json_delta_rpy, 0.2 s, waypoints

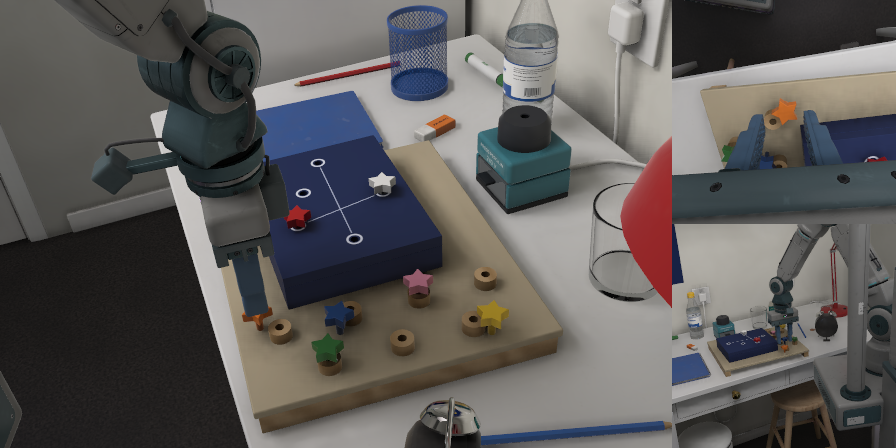R 383 285 90, 0 0 -100, -23 97 0, 36. Camera 499 -233 554, -5 79 -61, 100 -1 -10

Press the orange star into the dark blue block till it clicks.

{"arm": {"position": {"x": -0.1, "y": 0.1, "z": -0.5}, "rotation": {"roll": -0.1, "pitch": 0.0, "yaw": 0.2}}}
